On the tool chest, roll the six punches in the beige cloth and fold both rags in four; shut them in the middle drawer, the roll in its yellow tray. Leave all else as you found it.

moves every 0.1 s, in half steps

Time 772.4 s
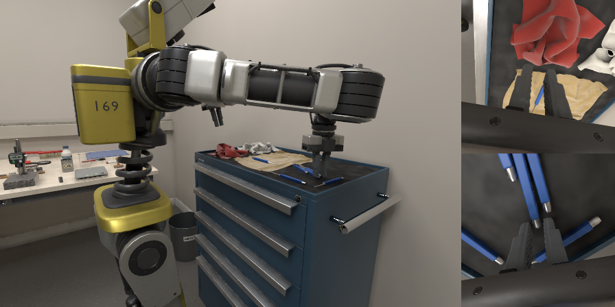C511 R570553417500600500599500510016e551495347 L487520505525597497576482562016e402469521

R500512500
R500508500
hold
hold
R500500500
R500500500500500500484
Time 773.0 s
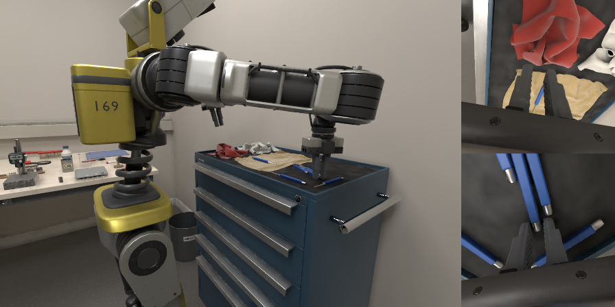C511 R570554417500600500599500510016e551496347 L487520505525597497576483562016e402469521

hold
hold
hold
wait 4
R500466500
R496436504500498500500
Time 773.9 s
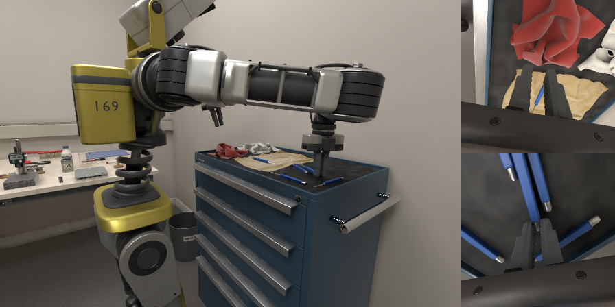C511 R570550417500600500599500510009e551495347 L487520505525597497576483562016e402469521

R476448530500488500500
R456482557500478500500
R445500572500474500500
R443500573500474500500
R443500570500474500500
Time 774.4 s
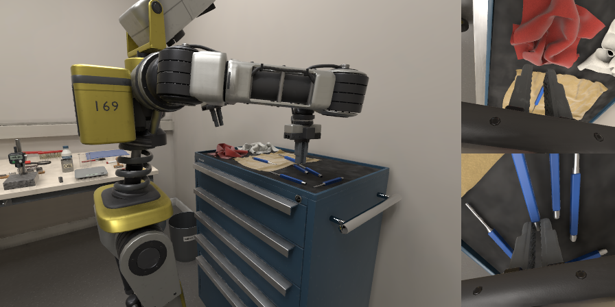C511 R557545433500600499595500531009e552493359 L487520505525597497576483562016e402469521

R443500570501474501500
R443500570503474500500
R443498570503472500500
R443498570500472500500
R447502566500476500500
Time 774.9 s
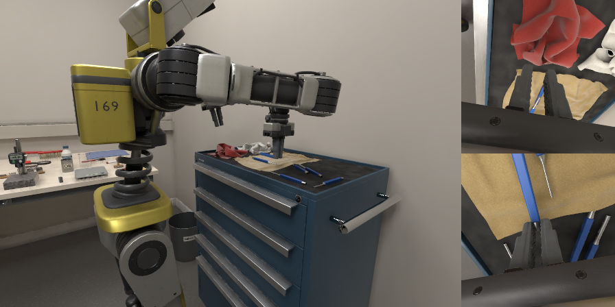C511 R542546452500600499584500554009e549493378 L487520505525597497576482562016e402469521

R468512542500486500500
R490524513
R500530500
R501530499503500500500
R500524500
